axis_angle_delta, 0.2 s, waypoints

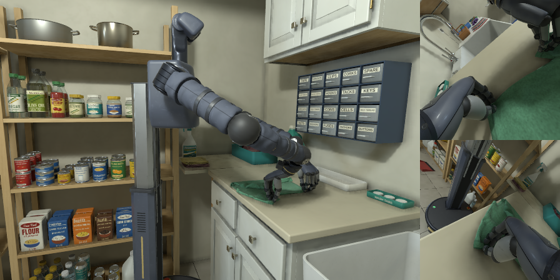R 455 -117 921, 0 0 -100, -71 70 0, 3, tips 15 36 124, 21 53 126, 4 55 125, -13 56 121, -28 52 109. L 624 21 921, 0 0 -100, -40 92 0, 1, tips 14 -38 125, 21 -56 126, 4 -54 125, -13 -54 122, -27 -56 109. Base. Camera 288 -1078 1286, -9 99 -13, 100 10 1

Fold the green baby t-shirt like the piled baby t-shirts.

right position: 0.2 -0.1 -0.3; rotation: -0.85 0.48 0.19 0.1; gripper: 0.0; thumb: 0.0 0.4 0.0; index: 0.0 -0.6 -0.1; middle: 0.0 -0.5 0.0; ring: 0.0 -0.4 0.0; little: 0.0 -0.3 0.0
left position: 0.0 0.0 -0.5; rotation: -0.14 0.99 -0.05 0.2; gripper: 0.0; thumb: 0.1 -0.5 0.0; index: 0.0 0.5 0.0; middle: 0.0 0.5 0.0; ring: 0.0 0.6 0.0; little: 0.0 0.5 0.0
base: 0.0 0.0 0.0
